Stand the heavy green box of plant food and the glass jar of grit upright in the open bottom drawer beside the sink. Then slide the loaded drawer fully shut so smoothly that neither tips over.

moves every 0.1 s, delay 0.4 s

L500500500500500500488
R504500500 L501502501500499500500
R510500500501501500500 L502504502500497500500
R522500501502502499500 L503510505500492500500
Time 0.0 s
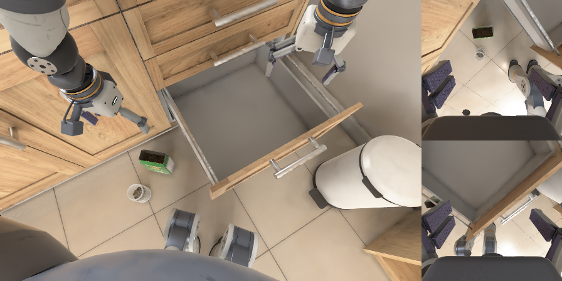C568 R552596327500600500596500473120e562495276 L446609301500600500596500473120e471489297

R535499501503502499500 L505516508501487500500
R547498502504503499500 L507522511501484500500
R555498502504504499500 L509524512501482500500
R556498502504504498500 L509525514501480500500
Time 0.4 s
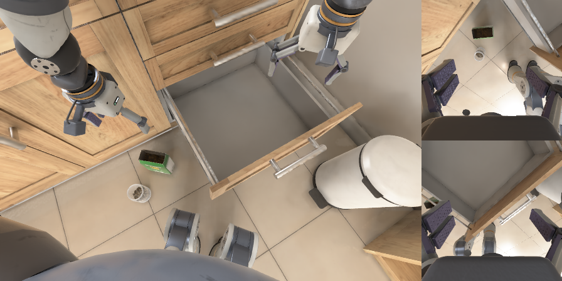C568 R555596327500600501596500472120e562495276 L447610301500600500597500475108e471490297

R553499502504504498500 L509526514501479500500
R543500501503503498500 L508526514501479500500
R529500501502502499500 L508526513501480500500
R516499501 L507526513502480500500
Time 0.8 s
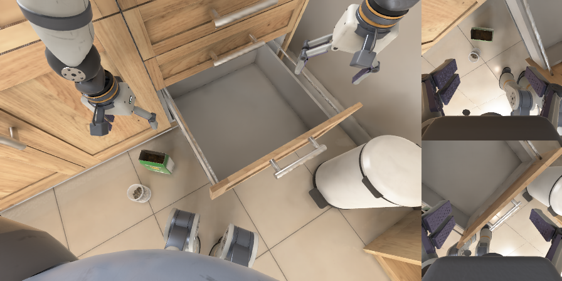C568 R572596327501600506595501468120e571494273 L449619305500600500600500497108e470496302

L505526511502480500500
R501500500 L503526509501479500500
L501526508501479500500
L498527506501480500500
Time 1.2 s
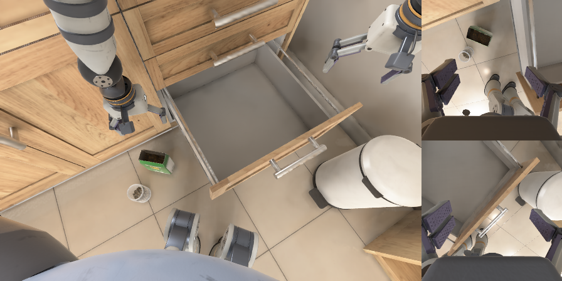C568 R587596328503600509594500465120e580496270 L452629310499600501597501525108e467504307

R500500500 L496527504502480500500
L493527501501480500500
L491527500501480501500
L489527498501480501500
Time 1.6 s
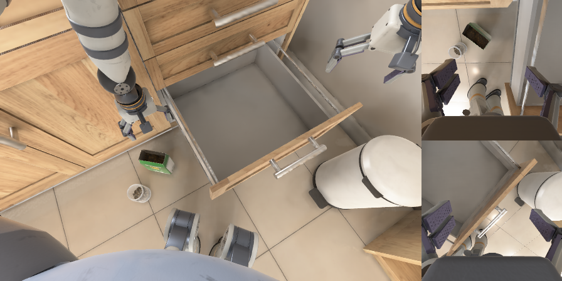C568 R588595328503599509594500465120e581496270 L453639314498600502586501550108e465514310

L487527496501479501500e497528501
L485527494501479501500
L484528493501480501500
L483528493501480501500
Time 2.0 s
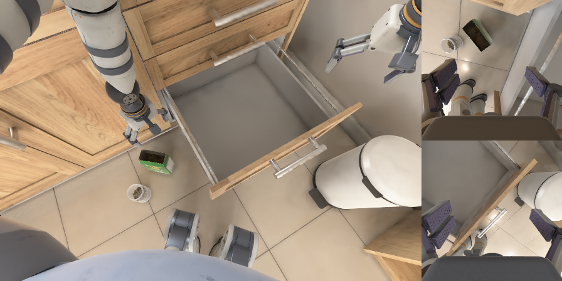C568 R588595328503599509594500465120e580496270 L451650314497600502570501571108e463524312

L483528492501480500500
L483526493501480500500
L484524493501482501500
L488519495500485501500
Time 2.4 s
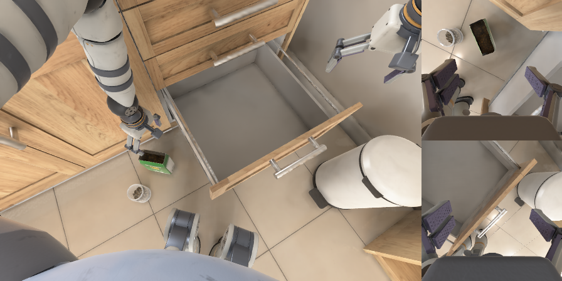C568 R588595328503599509594500465120e580496270 L445661312496600502548501588108e460535313

L491513496500490501500
L495507498500495500500
L498503499
hold
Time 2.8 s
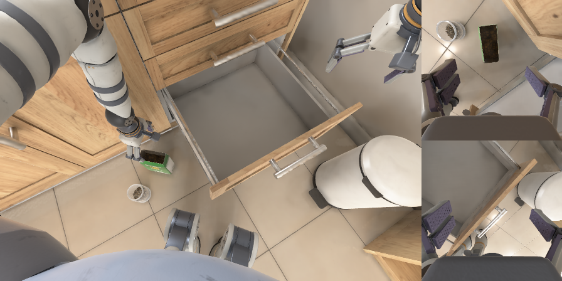C568 R588595328503599509594500465120e581496270 L439671309494600501524500597108e453545312

hold
hold
R500503500 L500503499
R500511500e496507503 L500510498e495509501
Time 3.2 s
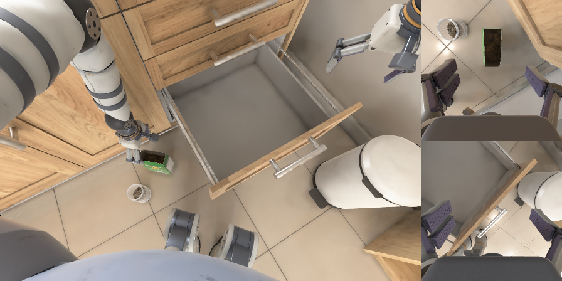C568 R588595328503599509594500465120e580496270 L437673309494600501518500598108e450549311

R500520499e493515505 L500519498e491518502
R500528499e492521507 L499527498e489525503
R500529500e494523507 L500529500e490528502
R500526501e495522506 L500526501500500500500e492525503
R500524500e496520505 L500524501e494523504
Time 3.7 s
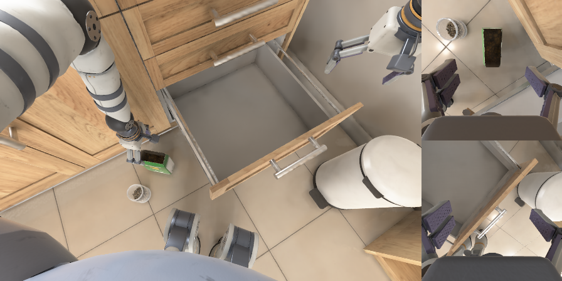C568 R588598328503600509594500465120e580496270 L437675308494600501518500598108e450550311

R500523500e496519504 L500523501e494522504
R500522500e496518504 L501522501e493522504
R500515501e495514502 L500517502e491517506
Re495507500 L501508502501500500500e492508506
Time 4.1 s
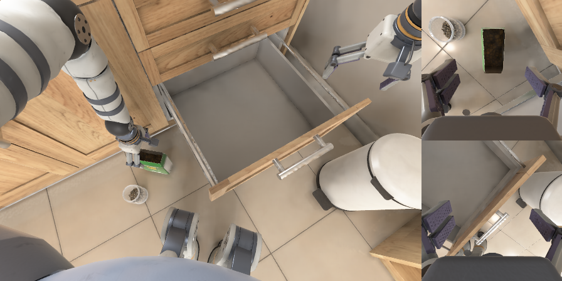C569 R587596328503600509594500466120e577492273 L436674307494600500517501599108e446548311

hold
L500499501
hold
hold
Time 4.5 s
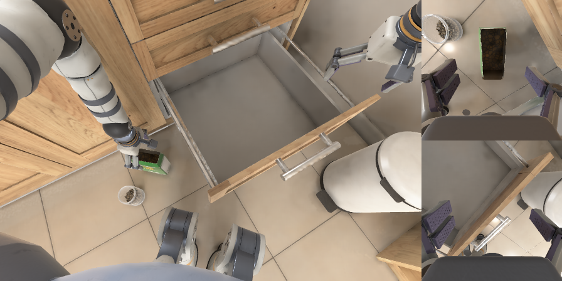C569 R586594324503599510594500465120e574490271 L435672304494600500518501598108e442547310

hold
L500507499
L499515500
L498529500500499499500
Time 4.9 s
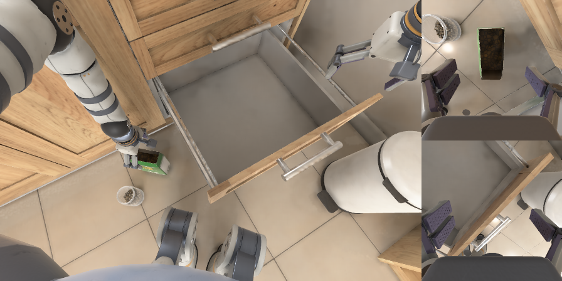C569 R586591323503599509594500465120e573488270 L435669304494600501517500598108e441545310

L497539500
L497547500
L497548501500500500500
L497543501
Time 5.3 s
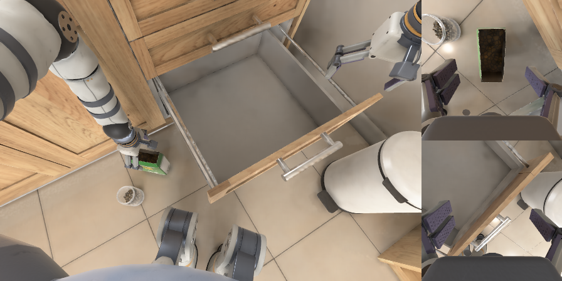C569 R586592323503599509594500465120e573488270 L435673304494600501517500598108e441547309

L498536500
L499527500
L499519500
L500511500
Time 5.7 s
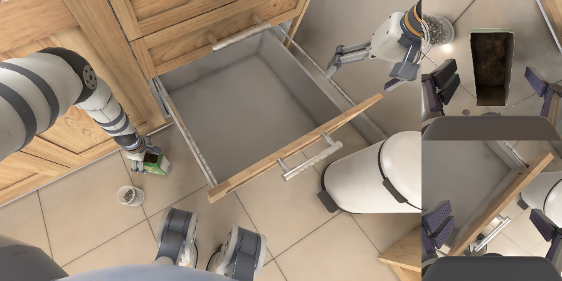C569 R586592323503599509594500465120e574488270 L434690304494600500517501599108e441563301

hold
hold
L500500500501500500460
L499500500500500500460
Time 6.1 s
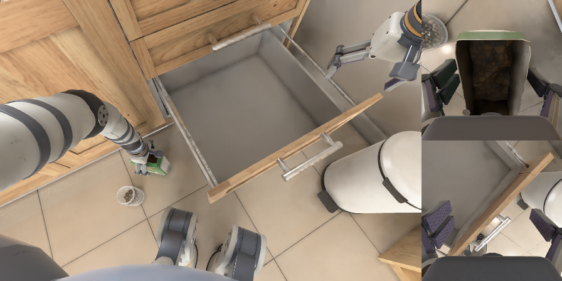C569 R586592323503599509594500465120e574488270 L433700304495600500517501599108e441576291

L499500500500500500460
hold
L500500500500500500460
L500500500500500500460
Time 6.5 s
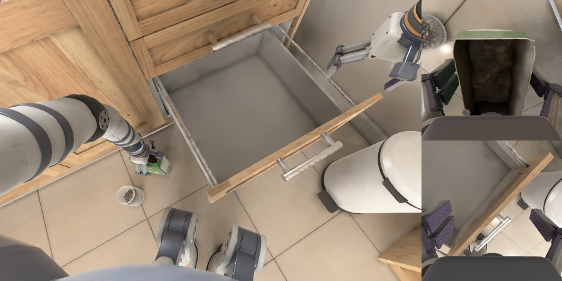C569 R586592323503599509594500465120e574488270 L434701304495600501517500599108e441577290

L500500500500500500460
L500500500500500500460
L500500500500500500460
L500500501500500500460
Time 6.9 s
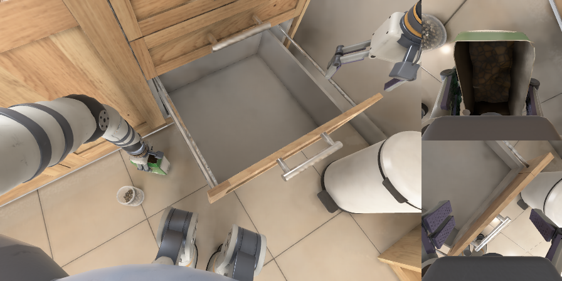C569 R586592323503600509594500465120e574488270 L433701304495600501517500599068e441577290

L501499501500500500490
L502495502500500500490
L504488504500500500490
L508474508
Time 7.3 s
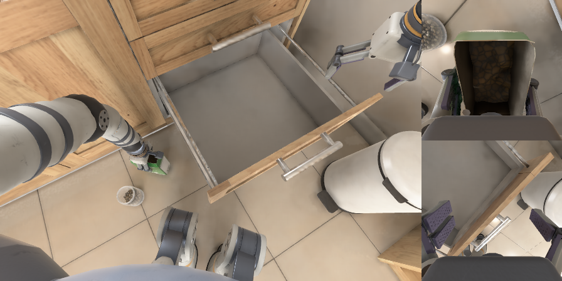C569 R586592323503600509594500465120e573488270 L433701304495600500517501599066e441577290

L512461511
L515451512
L514451511
L511462509
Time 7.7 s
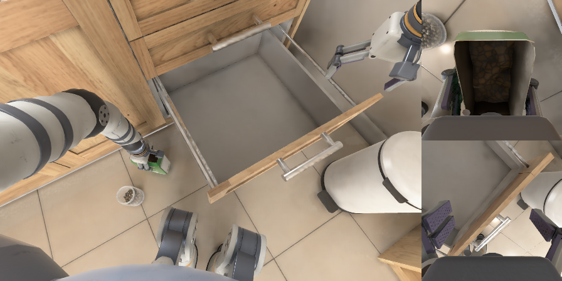C569 R586592323504600509594500465120e574488270 L434699305494600501517500599066e442576291

L507476506
L503488503
hold
L500496501
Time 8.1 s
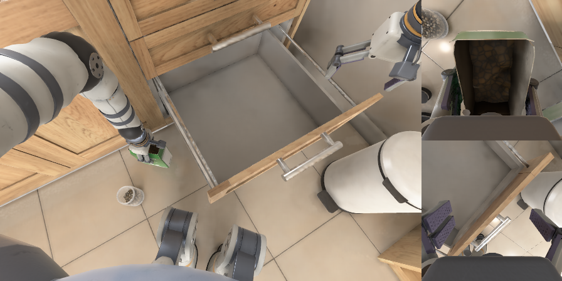C569 R586592323504600509594500465120e574488270 L439682309494600501517500599066e445559304

hold
hold
hold
L501492500500502500500
L503486499500504500500
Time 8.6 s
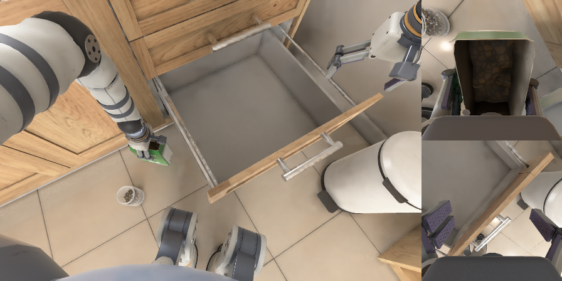C569 R586592323503600509594500465120e574488270 L441678310494600500517501599066e447553307

L505474499501509500500
L507464499500513500500
L509454499500516500500
L511448498499519500500
L511444498499520500500
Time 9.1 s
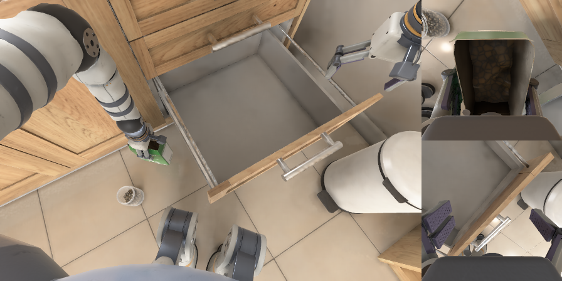C569 R586592323503600509594500465120e574488270 L441675310494600501520500598066e447551307

L511444498499521500500
L511444498499521500500
L511444497500521500500
L511444498500521500500
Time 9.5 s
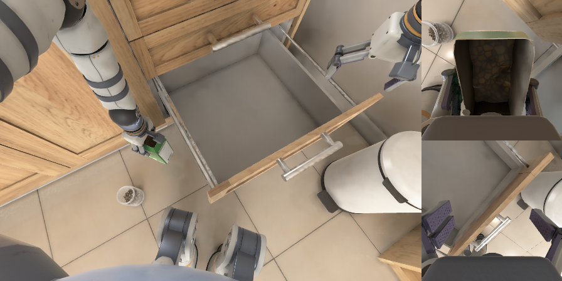C569 R586592323503600509594500465120e574488270 L445658309495600503542499591066e450536312

L511444498500521500500
L511444498499521500500
L511443499500520500500
L512443504500518500500
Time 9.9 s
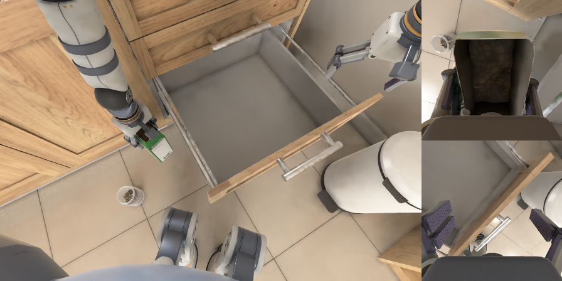C569 R586592323503600509594500465120e574488270 L449638309496600504565499576066e454515312

L514446512500515500500
L514459521
L513473526501502500500
L510483529501498500500
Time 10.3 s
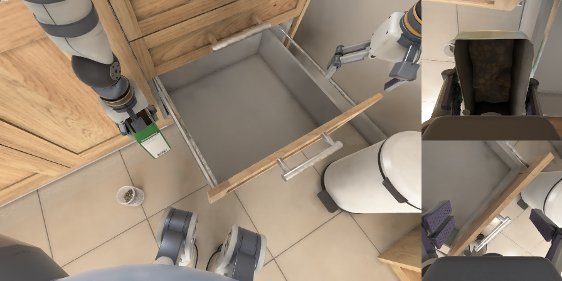C569 R586592323503600509594500465120e573488270 L453617308497600505583499555066e457494306

L515484531502497500500e510498495
L528485534502499499500e520501495
L544487532502503499500e529505495
R501500500 L555490523501509499500e532509495
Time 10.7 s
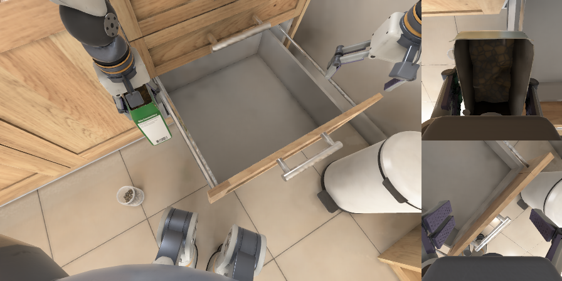C569 R586592323503600509594500465120e574488270 L458603316497600504588501547066e457480297

L560495513502512500500e532510494
L561502508502514499500e532516496
L558511509501513499500
L551525510500511499500
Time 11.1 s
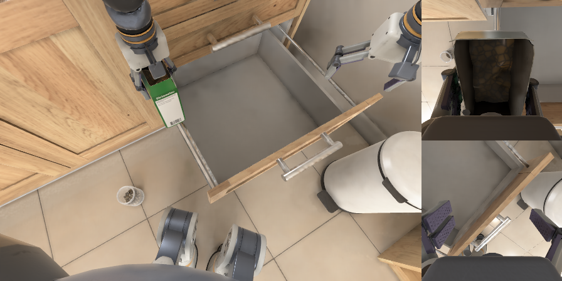C569 R586592323504600509594500465120e573488270 L470599328497600504588501547066e464481296

L540538511501508499500
L526549510
L515554510
L508557510
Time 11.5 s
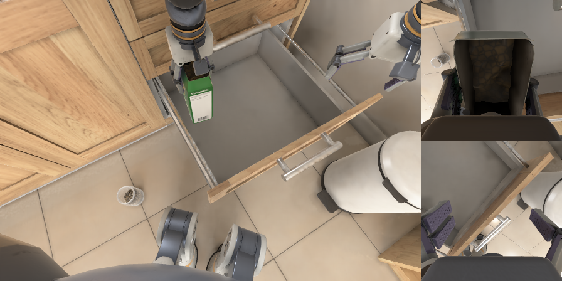C569 R586592323504599509594500465120e574488270 L492602332498600504595501531066e476487294

L505556510
L503552508
L502545505
L500539504
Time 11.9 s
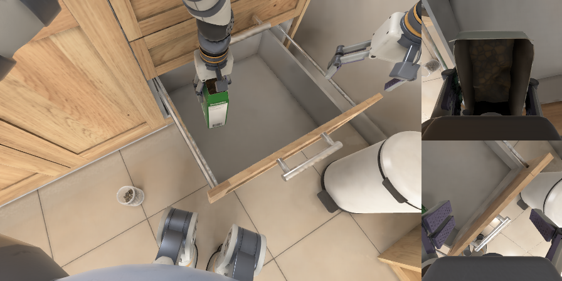C569 R586592323504599509594500465120e574488270 L502622335499600504597500526066e484506299

L499532503501499500500
L499523501
L499514501
L499505501
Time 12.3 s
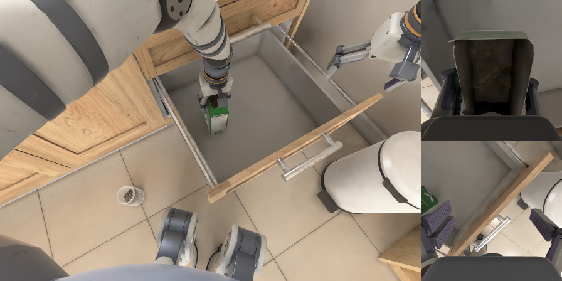C569 R586592323504599509594500465120e574488270 L503643338499600505597500526066e485528301

hold
hold
hold
hold
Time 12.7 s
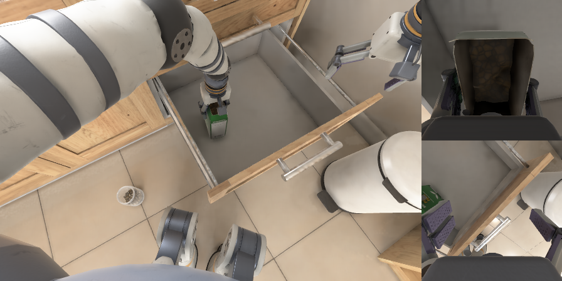C569 R586592323503599509594500465120e574488270 L503652338499600505596500527066e484540299

hold
L500497501
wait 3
L500497500
L500499500
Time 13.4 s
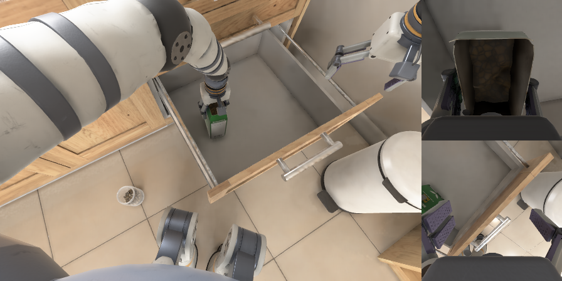C569 R586592323503600509594500465120e574488270 L503652338499600505596500527066e483541299

L500502500
L500503500
L500504500
L501503501
L500504501
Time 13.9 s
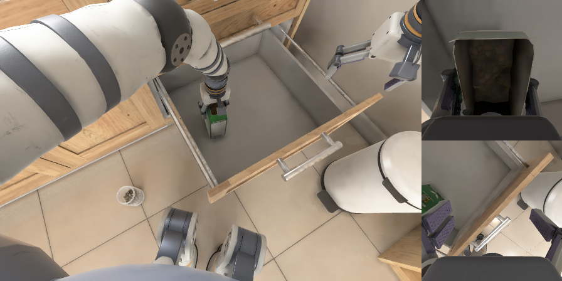C569 R586592323503600509594500465120e574488270 L503653339499600505596500527066e483542299

L500496500
hold
hold
hold
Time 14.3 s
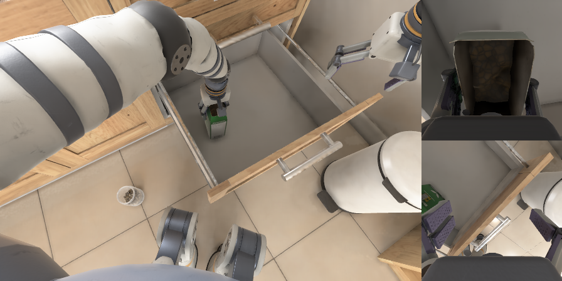C569 R586592323503599509594500465120e574488270 L503654339498600505596500527066e483545299

hold
hold
L501500500500500500534
hold
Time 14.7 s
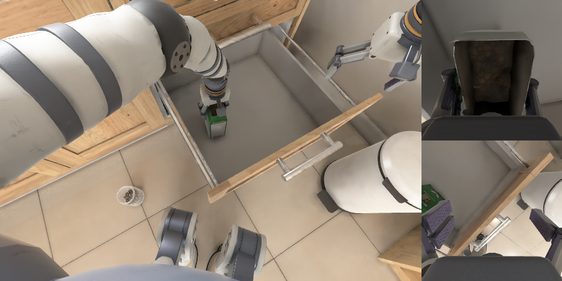C569 R586592323503600509594500465120e574488270 L503654339499600505596500527066e483544299

hold
hold
hold
hold
hold
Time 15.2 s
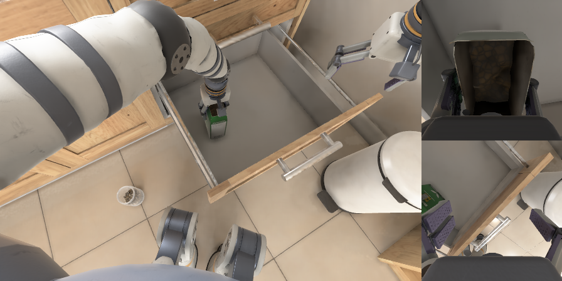C569 R586592323503600509594500465120e574488270 L503654339498600505596500527066e483545299

hold
hold
hold
hold
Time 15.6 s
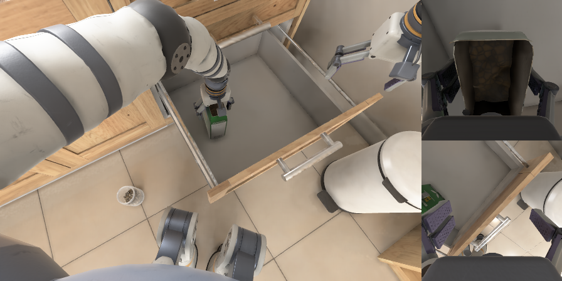C569 R586592324503600509594500465120e574488270 L503654339499600505596500527100e483544299

hold
hold
L500500499
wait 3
L500493500
L499485500
L499471500
L498460498500500500520
L493450493500501500500
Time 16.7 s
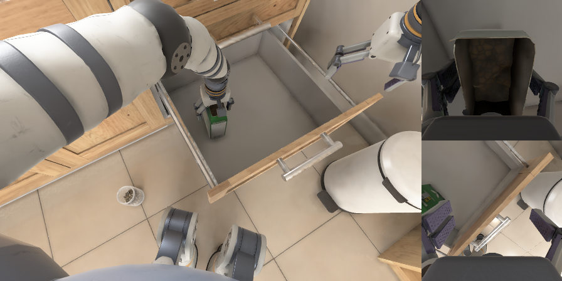C569 R586592324503600509594500465120e574488270 L503654339499600505596500527100e483544299

L486446487
L478447480499502500500
L473453474498503500500
L466463468498504501500
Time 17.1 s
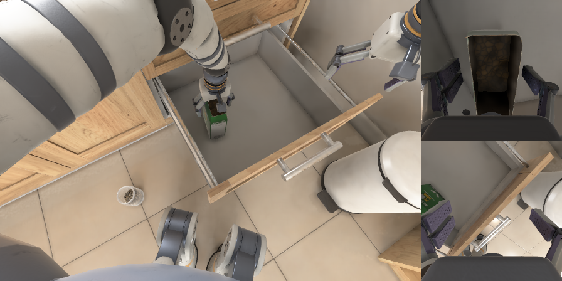C569 R586592323503600509594500465120e574488270 L503645338499600506596499527100e484532301

L460473465499504501500
L456487462499504501500
L454498461498504500500
L452507461498504501500
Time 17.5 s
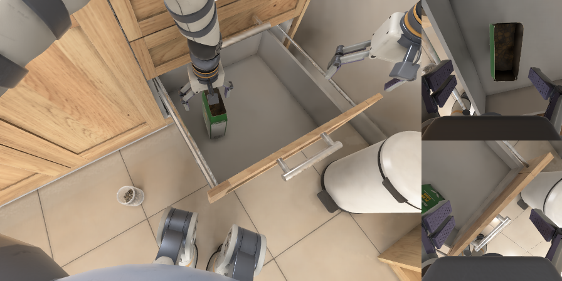C569 R586592323503600509594500465120e574488270 L496626332500600507597498524120e483508300

L452510462499503501500
L453513462499503501500
L454516462499504501500
L455521464499504501500
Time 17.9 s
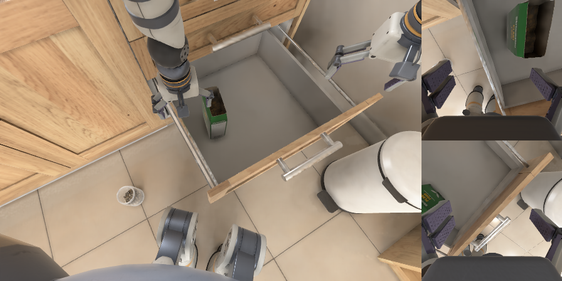C569 R586592324503600509594500465120e574488270 L480619318500600507598499519120e475495300

L456525465499504501500
L458530466500503501500e480545516
L460533468500503500500e481551513
L463538471500503500500e480556509
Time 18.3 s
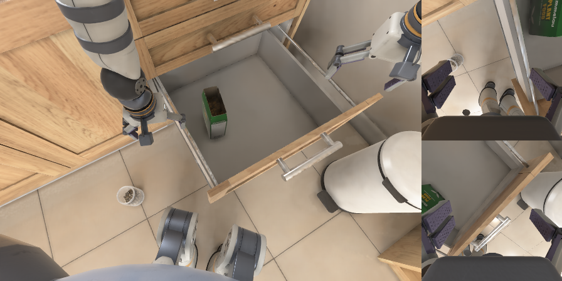C569 R586592324503599509594500465120e574488270 L462624304500600506599499514120e466499305

L464541473500503501500
L467544475500503501500
L469546476
L470547478500502500500
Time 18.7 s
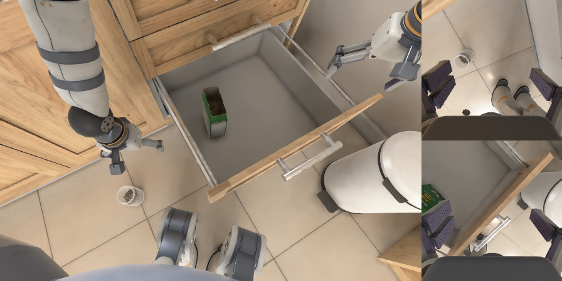C569 R586592323503599509594500465120e574488270 L446634291500600506600499509120e458515311

L470548477500503501500
L470547478500503501500
L470546477500502501500
L471543479500502500500
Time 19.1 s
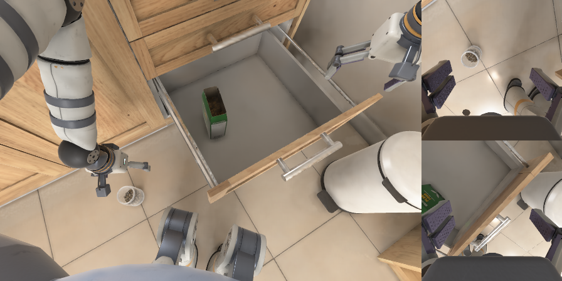C569 R586592324503599509594500465120e574488270 L433651281501600506600499505120e449538312

L475539481500502500500
L481529486
L488518491500501501500
L494508496
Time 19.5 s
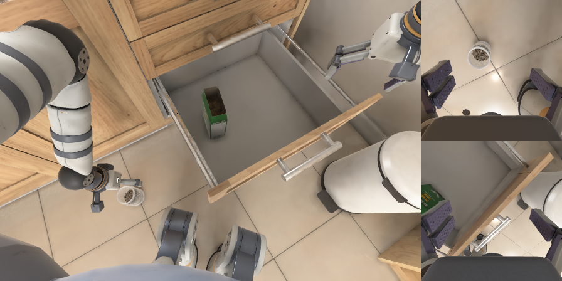C569 R586592324503599509594500465120e574488270 L422670273501600505600499502120e440558304

hold
hold
hold
L500506500
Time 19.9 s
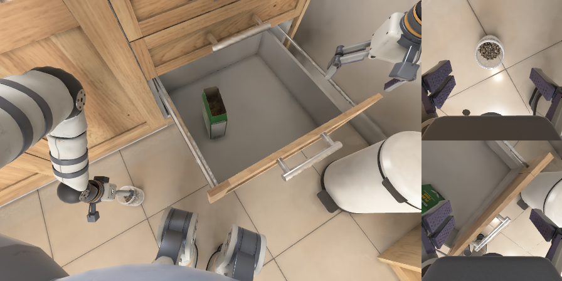C569 R586592324503599509594500465120e574488270 L414682267501600505600499499120e433569296

L500514501
L500527501
L501537502
L501545502
L501547502
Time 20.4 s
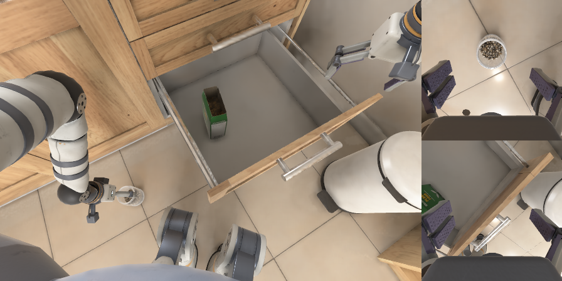C569 R586592324503600509594500465120e574488270 L413683266500600505600500499120e433570295

L500542502
L500534502
L500525502
L499518502
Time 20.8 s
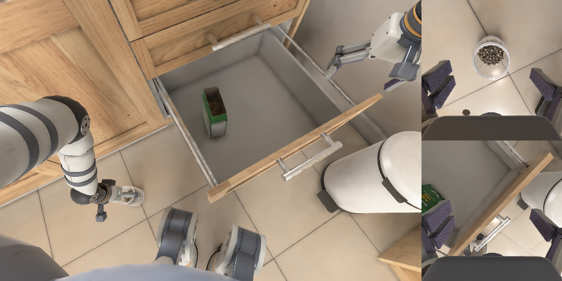C569 R586592324503599509594500465120e574488270 L414697267501600505600499499120e432579287

L498510502
hold
hold
L500500501501500501460
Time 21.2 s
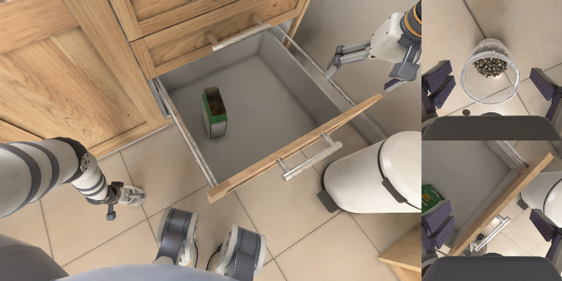C569 R586592324503600509594500465120e574488270 L414711267501600505600499499120e430588271

L500500500500500501460
L500500500500500500460
hold
L500500500500500500460
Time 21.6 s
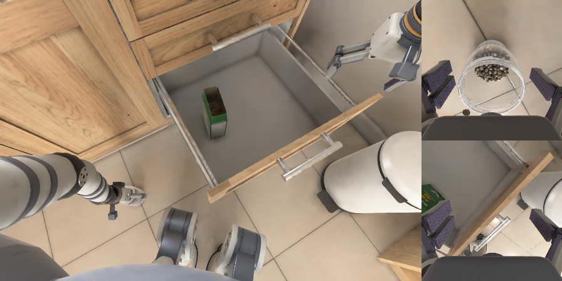C569 R586592324503600509594500465120e574488270 L413713268500600505600500499120e429590266

L500500500500500500460
L500500500500500500460
L500500500500500500460
L500500500500500500460
